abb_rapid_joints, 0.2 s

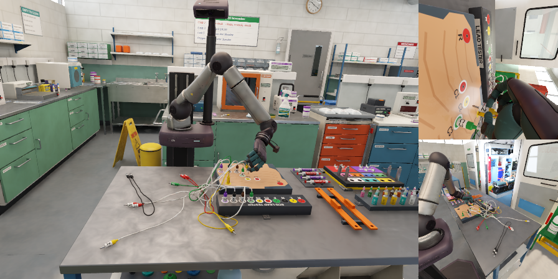R joints -45 46 20 96 103 -77 -102, 441 285 83, 14 -73 -67, 98 19 0, 0, tips 16 35 106, 20 55 108, 6 45 63, -10 43 56, -22 42 51. Torso joints 699. Base. Camera 1384 43 506, -95 9 -30, 7 100 5
MoveAbsJ [-44.9,46.4,19.6,95.8,103.4,-77.4,-101.8], vmax, fine, tool0;
g_MoveTo 0.1;
Set_thumb [15.7,34.9,105.9];
Set_index [19.6,55.4,108.3];
Set_middle [6.4,44.6,62.8];
Set_ring [-10.1,42.8,55.7];
Set_little [-21.8,41.5,50.9];
Set_torso [699.2];
Set_base [0.0,0.0,0.0];

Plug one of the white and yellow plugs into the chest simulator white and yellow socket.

MoveAbsJ [-46.9,48.9,18.4,93.7,102.5,-80.8,-102.6], vmax, fine, tool0;
g_MoveTo 0.0;
Set_thumb [16.5,42.1,102.2];
Set_index [20.5,47.5,103.3];
Set_middle [6.5,44.7,62.8];
Set_ring [-10.5,42.3,56.3];
Set_little [-21.1,40.8,51.6];
Set_base [0.0,-0.1,0.0];
